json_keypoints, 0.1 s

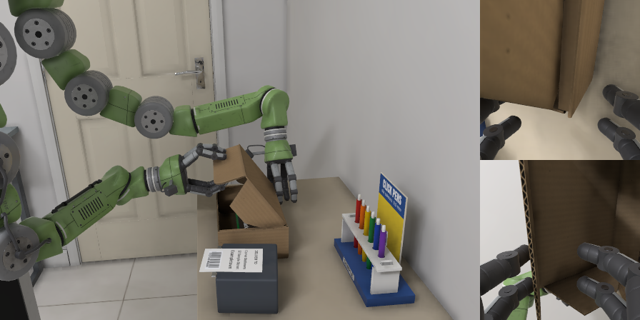R 480 46 158, 99 0 11, 11 0 -99, 41, tips 18 -33 146, 18 24 146, -18 25 147, -18 -33 147. L 635 93 44, 5 -39 -92, 0 92 -39, 80, tips 19 48 147, 18 -48 146, -18 -47 147, -18 47 147. Base. Camera 444 -904 535, 8 93 -35, 99 -9 -4
{"right": {"points": [360.4, 46.3, 144.6, 476.4, 46.4, 187.9, 483.0, 46.3, 127.3], "thumb": [18.0, -32.7, 146.4], "index": [18.4, 24.3, 146.4], "middle": [-18.4, 24.7, 146.5], "ring": [-18.4, -32.7, 146.7]}, "left": {"points": [628.8, 139.8, 154.3, 634.9, 138.8, 24.6, 635.2, 47.1, 63.5], "thumb": [18.6, 47.9, 146.9], "index": [18.4, -47.7, 146.3], "middle": [-18.4, -47.2, 146.5], "ring": [-18.4, 47.3, 146.5]}, "base": [0.0, 0.0, 0.000]}

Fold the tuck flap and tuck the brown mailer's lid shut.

{"right": {"points": [361.0, 46.2, 144.1, 477.4, 46.3, 185.1, 483.4, 46.2, 128.6], "thumb": [18.0, -29.1, 145.4], "index": [18.4, 17.3, 144.4], "middle": [-18.4, 17.6, 144.5], "ring": [-18.4, -26.8, 145.2]}, "left": {"points": [628.0, 139.4, 153.8, 634.3, 138.2, 24.1, 634.0, 46.9, 62.8], "thumb": [18.6, 48.1, 146.9], "index": [18.4, -47.1, 146.3], "middle": [-18.4, -47.6, 146.5], "ring": [-18.4, 47.6, 146.5]}, "base": [-0.1, 0.0, 0.000]}
